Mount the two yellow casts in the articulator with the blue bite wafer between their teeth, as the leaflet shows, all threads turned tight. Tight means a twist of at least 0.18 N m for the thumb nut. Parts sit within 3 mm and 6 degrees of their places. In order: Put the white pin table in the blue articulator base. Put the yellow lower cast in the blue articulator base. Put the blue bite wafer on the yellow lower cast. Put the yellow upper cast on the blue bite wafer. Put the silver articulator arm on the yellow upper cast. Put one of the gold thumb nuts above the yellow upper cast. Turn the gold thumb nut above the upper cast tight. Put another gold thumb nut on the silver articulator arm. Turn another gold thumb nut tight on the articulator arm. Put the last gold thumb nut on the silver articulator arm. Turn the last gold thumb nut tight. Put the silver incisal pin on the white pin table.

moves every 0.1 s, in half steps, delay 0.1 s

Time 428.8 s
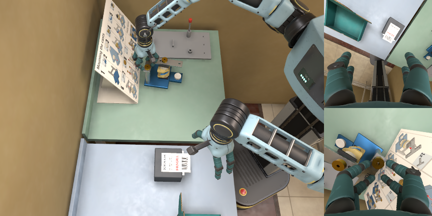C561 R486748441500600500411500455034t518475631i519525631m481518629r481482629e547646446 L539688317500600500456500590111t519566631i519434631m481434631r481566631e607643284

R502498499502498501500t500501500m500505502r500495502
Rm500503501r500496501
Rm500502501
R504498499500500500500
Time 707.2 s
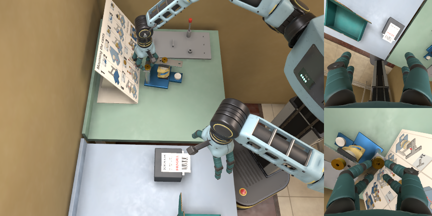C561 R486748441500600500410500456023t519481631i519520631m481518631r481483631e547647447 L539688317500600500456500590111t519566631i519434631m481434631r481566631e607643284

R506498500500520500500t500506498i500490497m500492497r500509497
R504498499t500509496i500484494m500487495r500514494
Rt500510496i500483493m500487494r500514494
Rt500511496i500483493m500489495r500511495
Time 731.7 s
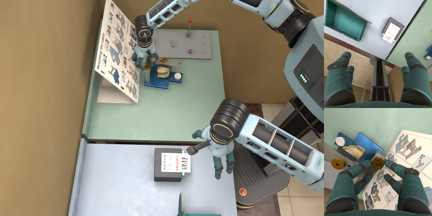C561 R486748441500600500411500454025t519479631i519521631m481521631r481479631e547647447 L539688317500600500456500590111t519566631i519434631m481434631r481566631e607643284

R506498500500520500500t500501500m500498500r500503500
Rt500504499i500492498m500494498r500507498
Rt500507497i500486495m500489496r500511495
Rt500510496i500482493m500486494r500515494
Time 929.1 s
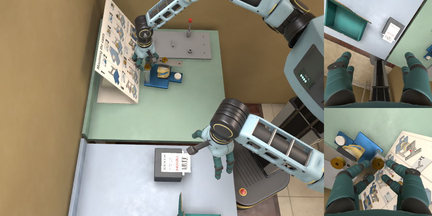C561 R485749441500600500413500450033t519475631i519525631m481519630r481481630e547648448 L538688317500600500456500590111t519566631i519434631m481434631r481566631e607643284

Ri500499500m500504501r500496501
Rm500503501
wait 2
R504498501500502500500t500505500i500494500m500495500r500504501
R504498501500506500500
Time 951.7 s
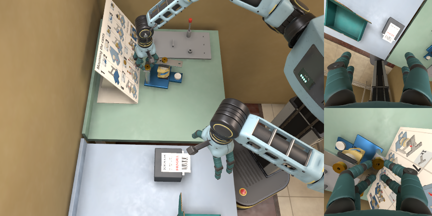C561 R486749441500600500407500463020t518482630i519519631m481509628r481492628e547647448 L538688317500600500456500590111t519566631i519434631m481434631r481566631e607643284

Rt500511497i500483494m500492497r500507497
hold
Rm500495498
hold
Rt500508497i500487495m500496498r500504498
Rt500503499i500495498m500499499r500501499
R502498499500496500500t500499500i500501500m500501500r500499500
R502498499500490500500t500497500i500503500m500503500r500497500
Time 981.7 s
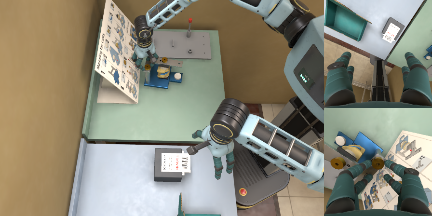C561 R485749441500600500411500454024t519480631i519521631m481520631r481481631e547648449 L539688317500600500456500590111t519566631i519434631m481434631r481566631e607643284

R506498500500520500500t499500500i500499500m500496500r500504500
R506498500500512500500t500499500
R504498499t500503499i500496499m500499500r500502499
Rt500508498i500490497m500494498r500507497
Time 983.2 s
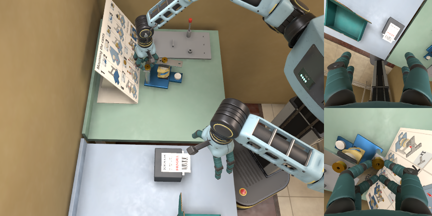C561 R486749441500600500409500459024t519480631i519521631m481509627r481493627e547647449 L539688317500600500456500590111t519566631i519434631m481434631r481566631e607643284

R501498498502480501500t500497500i500503500m500511503r500487503
Ri500501500m500510503r500488503
R502498499500494500500m500507502r500492502
hold
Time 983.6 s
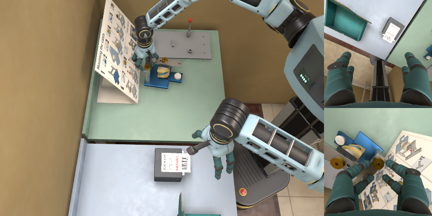C561 R485749441500600501413500450032t519476631i519525631m481520630r481480630e547648448 L538688317500600500456500590111t519566631i519434631m481434631r481566631e607643284

Rm500503501r500497501
hold
hold
R504496499500502500500t500505500i500494500m500495500r500504500
R506496500500506500500
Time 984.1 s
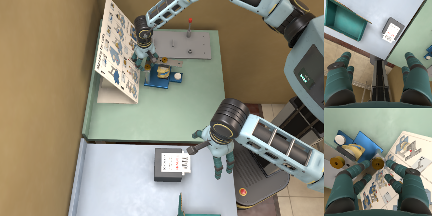C561 R485749441500600500413500450030t519477631i519524631m481523631r481477631e547648449 L539688317500600500456500590111t519566631i519434631m481434631r481566631e607643284

R506496500500516500500t500505500i500494500m500494500
R508496500499524502500t500505500i500497500m500495500r500504500
R506496500500522500500t500501500i500499499m500496500r500504500
R506496500500514500500
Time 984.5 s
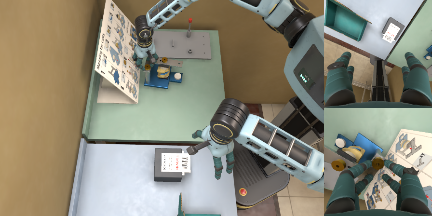C561 R486749441500600500408500460023t519481631i519520632m481516631r481482631e548647448 L539688317500600500456500590111t519566631i519434631m481434631r481566631e607643284

R504498499t500503499i500494498m500496499r500502499
Rt500508497i500487496m500491496r500508497
Rt500512496i500482494m500486494r500513495
Rt500512496i500482494m500487494r500513495
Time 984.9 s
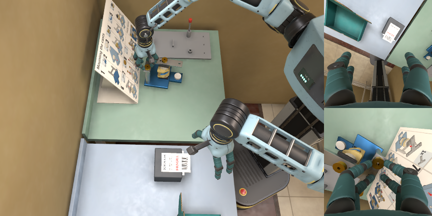C561 R486749441500600500407500462020t519482631i519518631m481509628r481489629e547647448 L538688317500600500456500590111t519566631i519434631m481434631r481566631e607643284

hold
Rm500495498r500505498
hold
Rt500509497i500487495m500496498r500504498
Rt500503499i500495498m500499499r500501499
R502496499500496500500t500499500i500501500m500501500r500499500
R502498499500490500500t500497500i500503500m500503500r500497500
R501498498500482500500t500495500i500505500m500505500r500495500
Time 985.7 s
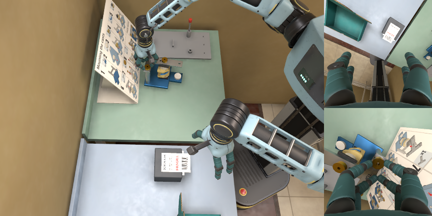C561 R486749441500600500408500462021t519482631i519520631m481506627r481492627e547647448 L539688317500600500456500590111t519566631i519434631m481434631r481566631e607643284

R501498498500480500500t500494500i500506500m500512502r500489502
R501496498500480500500t500497500i500504500m500513503r500489503
Ri500501500m500512503r500490503
Ri500499500m500508502r500493502
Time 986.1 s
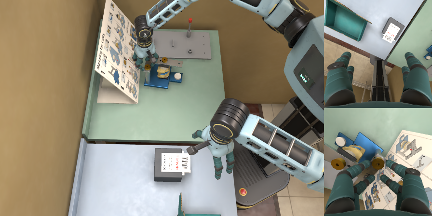C561 R485749441500600500413500451033t519476631i519525631m481517629r481482629e547648449 L538688317500600500456500590111t519566631i519434631m481434631r481566631e607643284

hold
Rm500503501
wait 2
R504498499499502502500t500505500i500495500m500496500r500504500
R504500499499506502500
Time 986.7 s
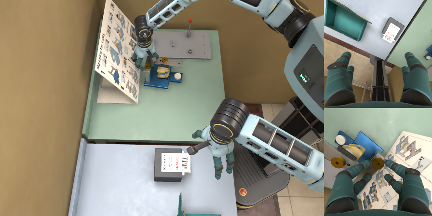C561 R485748441500600500414500450031t519476631i519524631m481523631r481477631e547648449 L539688317500600500456500590111t519566631i519434631m481434631r481566631e607643284

R506500500499516502500t500505500i500495500m500495500r500504500
R506498500502524501500t500505500i500495500m500496500r500504500
R506498500502522501500t500499500i500499500m500496500r500504500
R506498500500516500500t500499500m500496500r500504500
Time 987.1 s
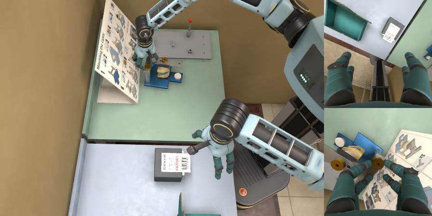C561 R486749441500600500409500458022t519481631i519520632m481518631r481482631e547647448 L539688317500600500456500590111t519566631i519434631m481434631r481566631e607643284

Rt500504499i500493498m500496499r500504499
Rt500509497i500487495m500491496r500509496
Rt500513496i500482493m500486494r500513494
Rt500511496m500488495
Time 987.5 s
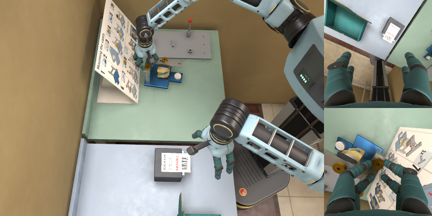C561 R486749441500600500407500463020t519482631i519519631m481512629r481488629e547647448 L538688317500600500456500590111t519566631i519434631m481434631r481566631e607643284

Rt500511496i500482493
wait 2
R502496499500498500500t500506498i500491497m500498499r500502499
R502496499500494500500t500499500i500501500m500501500r500501500
R502496499500488500500t500498500i500502500m500502500r500498500
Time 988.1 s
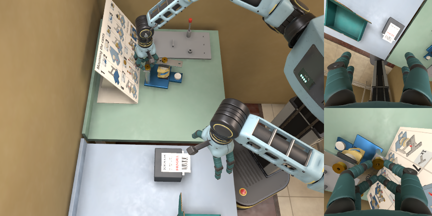C561 R486749441500600500407500462020t519482631i519519631m481506627r481493627e547647448 L539688317500600500456500590111t519566631i519434631m481434631r481566631e607643284

R501498498500482500500t500496500i500504500m500504500r500496500
R501498498500480500500t500495500i500505500m500510502r500491502
R501498496500482500500t500495500m500512503r500488503
Rt500498500i500502500m500512503r500489503
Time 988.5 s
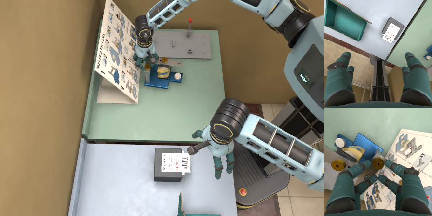C561 R486749441500600500412500453029t519477631i519523631m481512628r481488628e547648448 L539688317500600500456500590111t519566631i519434631m481434631r481566631e607643284

Rm500509502r500491502
Rr500494502
hold
Rm500502501
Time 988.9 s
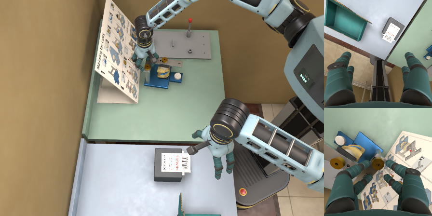C561 R485749441500600500413500450032t519476631i519524631m481522630r481478630e547648448 L539688317500600500456500590111t519566631i519434631m481434631r481566631e607643284

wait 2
R504496499500502500500t500509500i500495500m500496500r500505500
R504496501500506500500m500495500
R506496502502516501500t500504500i500495500m500495500r500505500
R506496500502524501500t500499500i500495500m500495500r500505500
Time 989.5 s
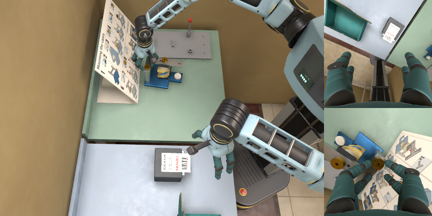C561 R486749441500600500413500452024t519481631i519522631m481521631r481479631e547648448 L539688317500600500456500590111t519566631i519434631m481434631r481566631e607643284

R506498500500522500500i500499500m500495500r500505500
R506498500500514500500t500504499i500496499m500497499r500503499
Rt500510497i500491497m500492497r500508497
Rt500513496i500484494m500487494r500513494
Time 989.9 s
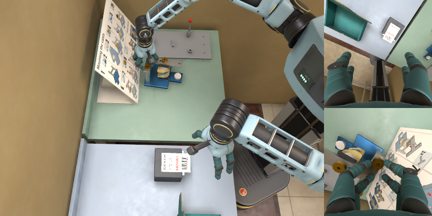C561 R486749441500600500407500462023t519480631i519520632m481516631r481484631e547647448 L538688317500600500456500590111t519566631i519434631m481434631r481566631e607643284

Rt500512496i500484494
R502498499t500512496i500482493m500491496r500510496
Rr500505498
hold
hold
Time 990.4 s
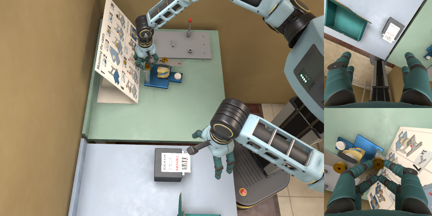C561 R486749441500600500407500463019t519483631i519519631m481507627r481494627e547647448 L539688317500600500456500590111t519566631i519434631m481434631r481566631e607643284

R502498499500498500500t500506498i500491497m500498499r500502499
R502498499500496500500t500499500i500500501m500501500r500501500
R501498498500490500500t500498500i500502500m500502500r500498500e500510506
R501498498500484500500t500496500i500504500m500504500r500496500
R501498498500480500500t500494500i500506500m500509502r500489502
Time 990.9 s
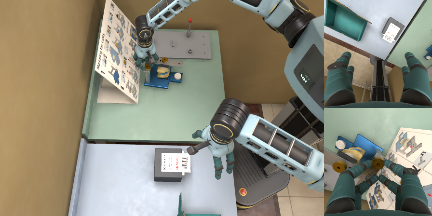C561 R486749441500600500409500458024t519480631i519521631m481509627r481492627e547648449 L539688317500600500456500590111t519566631i519434631m481434631r481566631e607643284

R501496498499480502500t500494500i500505500m500511503r500487503
Rt500497500i500501500m500511503r500488503
Rm500508502r500491502
R504498499500498500500t500501500m500506501
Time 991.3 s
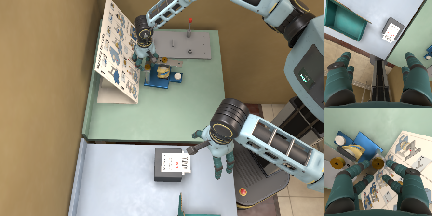C561 R485749441500600500413500451033t519475631i519525631m481519630r481481630e548648449 L538688317500600500456500590111t519566631i519434631m481434631r481566631e607643284

Rm500504501
Rr500498501
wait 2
R502496499500504500500t500505500i500494499m500496500r500505500
R504496499500508500500
